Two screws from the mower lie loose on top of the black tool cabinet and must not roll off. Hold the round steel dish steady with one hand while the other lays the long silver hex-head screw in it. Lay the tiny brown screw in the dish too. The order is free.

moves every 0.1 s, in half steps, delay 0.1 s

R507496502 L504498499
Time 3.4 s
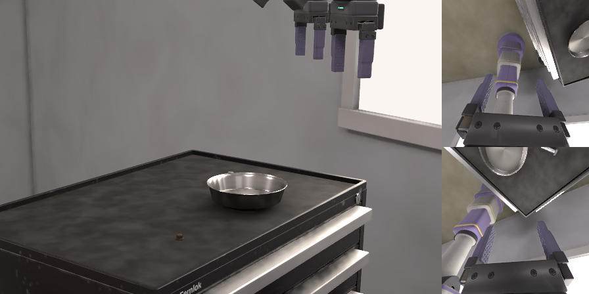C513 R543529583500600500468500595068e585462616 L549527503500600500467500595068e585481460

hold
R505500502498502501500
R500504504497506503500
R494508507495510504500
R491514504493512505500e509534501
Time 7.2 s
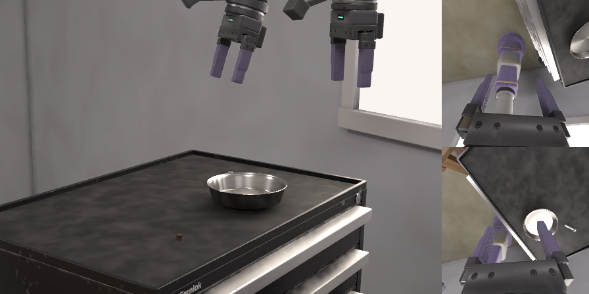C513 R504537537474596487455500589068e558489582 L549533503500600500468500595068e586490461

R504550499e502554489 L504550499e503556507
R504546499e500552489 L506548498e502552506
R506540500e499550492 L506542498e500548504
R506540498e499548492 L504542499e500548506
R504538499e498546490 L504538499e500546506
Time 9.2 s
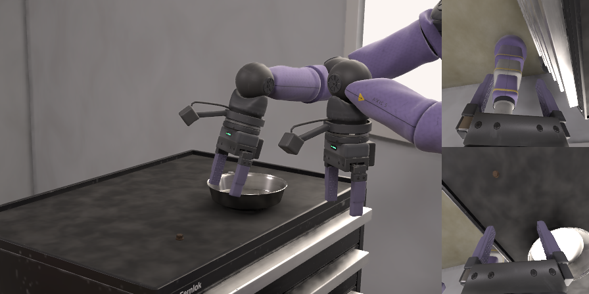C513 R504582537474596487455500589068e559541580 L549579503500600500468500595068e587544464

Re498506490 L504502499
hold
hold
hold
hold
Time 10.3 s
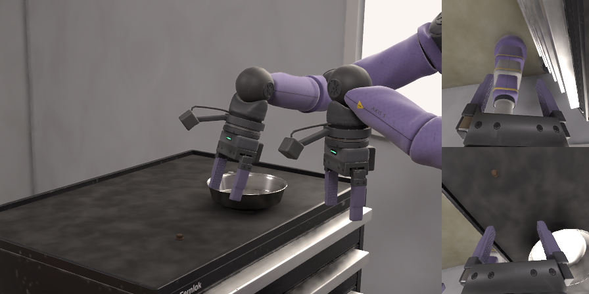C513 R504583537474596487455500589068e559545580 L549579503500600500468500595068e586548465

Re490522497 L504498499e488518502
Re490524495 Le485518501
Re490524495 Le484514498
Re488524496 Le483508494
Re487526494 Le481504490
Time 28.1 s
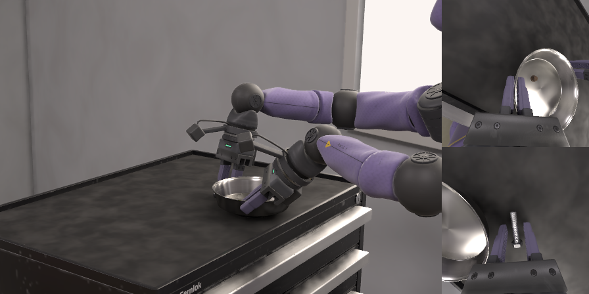C513 R505596581479597485441500581026e568557607 L513590542435568534512465593005e573560477

hold
hold
hold
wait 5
R503498501
hold
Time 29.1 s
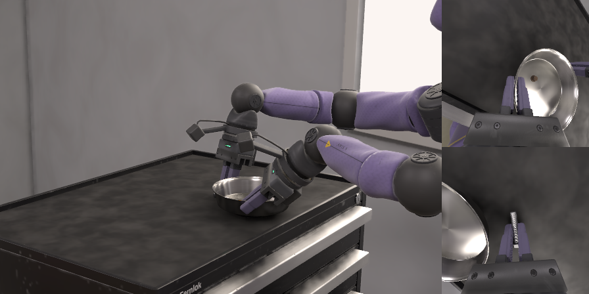C513 R505596581479597485441500581008e568557607 L513590542435568534512465593005e573560477

hold
hold
R504474499
R505448496
R508428488
R514418475500498500500
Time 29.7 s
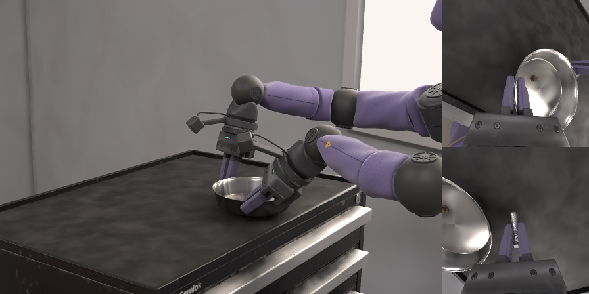C513 R505589581479597485441500581008e567555606 L513590542434568534512466593005e573560477

R528434451
R541462428500498500500e487492490
R541506428500496500500e497500497
R534546439e503512501
R523560461e505520502
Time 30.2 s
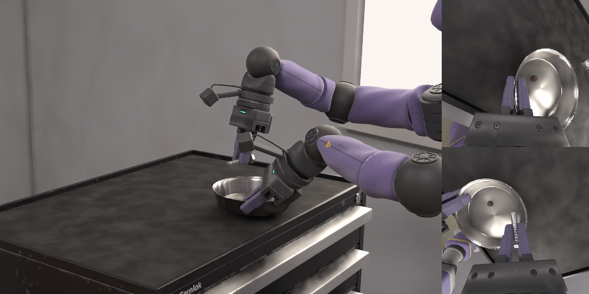C513 R513580566479597485439499579008e566554605 L513590542434568534512465593005e573560477

R514556482
R508542493
R505526496
R504512499
hold
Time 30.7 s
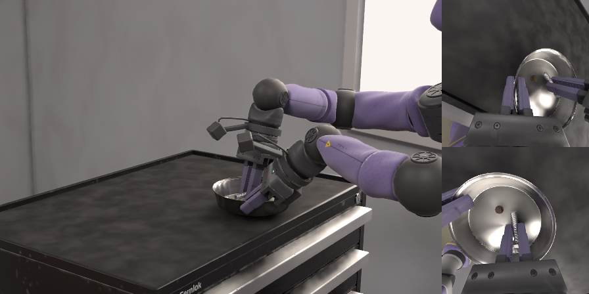C513 R515592562480597484439500579008e567557606 L513590542435568534512466593005e573560477

hold
hold
R504498499500500500514
hold
hold
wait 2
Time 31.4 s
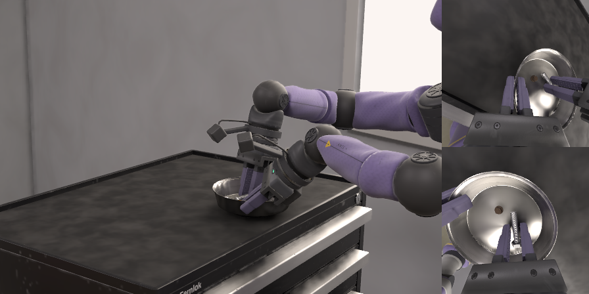C513 R515592562480597484439500579022e567557606 L513590542435568534512466593005e573560477

hold
R504486500
R508466499
R511444506500500500540
R516426519500500500540
R519424538500500500540
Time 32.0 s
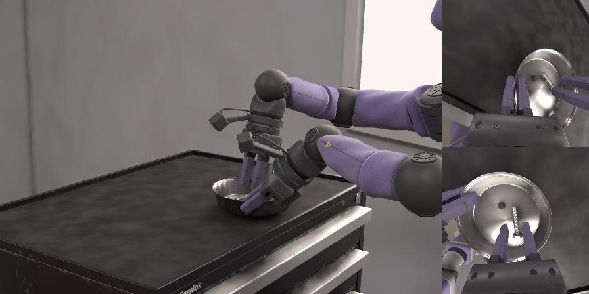C513 R517583564480597484439500579023e567554606 L513590542435568534512465593005e573560477

R521436554500500500539
R519450559
R515464550
R510480532
R508492514
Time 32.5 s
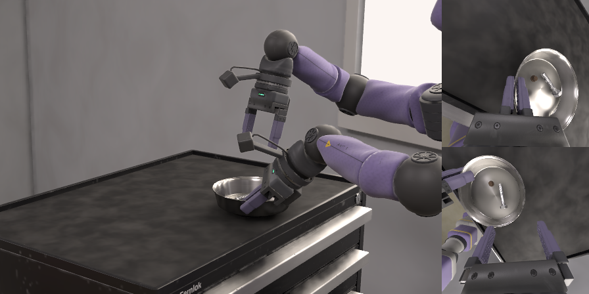C513 R521569577479597484439500579068e573549611 L513590542435568534512466593005e573560477

hold
hold
hold
L504500499500500500519
hold
hold
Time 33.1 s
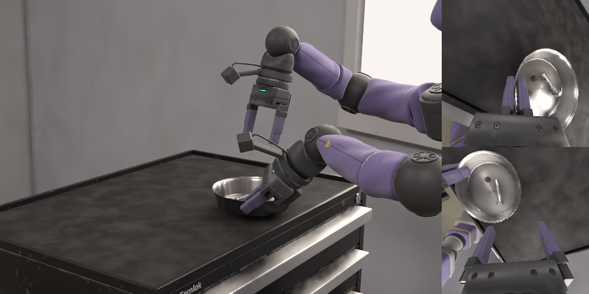C513 R521569579480597484439500579068e573549611 L513590542435568534512466593007e573560477

L504500499
hold
R504498499
L510490494
L522478489
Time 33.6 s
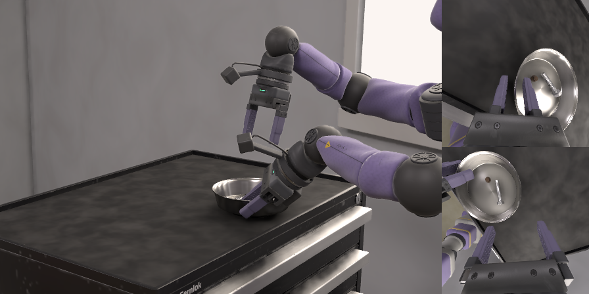C513 R521569579480597484439500579068e573549611 L514590541435568534512466593024e573560476

L534464483500500500540
L544452474500500500540
L549446472500500500540e505470462
L549442470
L541446473
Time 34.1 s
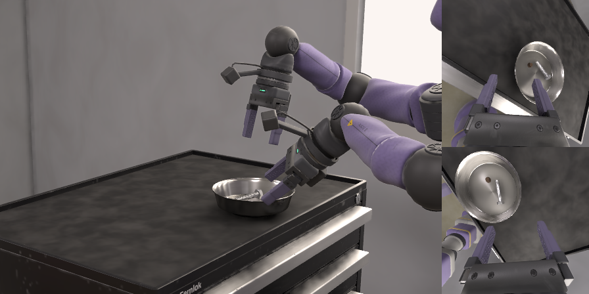C513 R521569578480597484439500579068e573549611 L525577535434568534512466593068e574554466

L531458480
L520474486
L510486494
hold
hold
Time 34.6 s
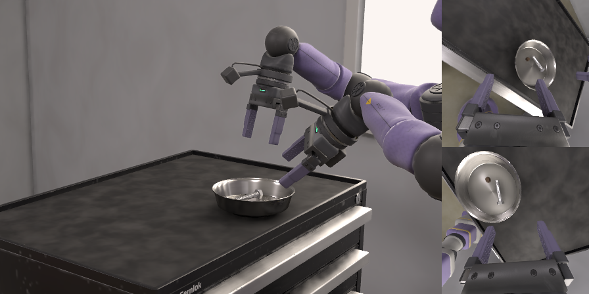C513 R521569579480597484439500579068e573549611 L529571532435568533512466593068e575550463

hold
hold
hold
hold
hold
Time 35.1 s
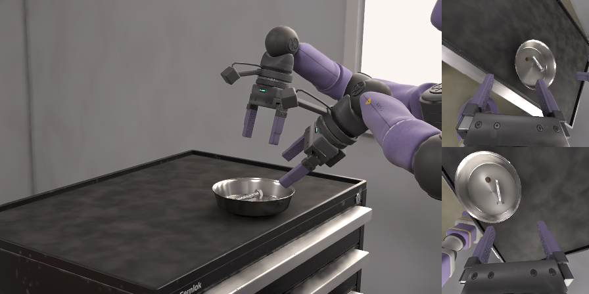C513 R521569578480597484439500579068e573549611 L529571532435568533512466593068e575550463

hold
hold
hold
hold
hold
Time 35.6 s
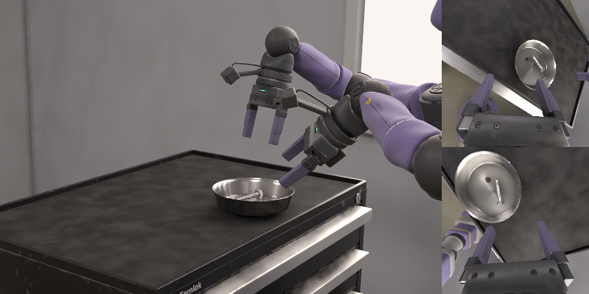C513 R521569579480597484439500579068e573549611 L529571532435568533512466593068e575550463

done
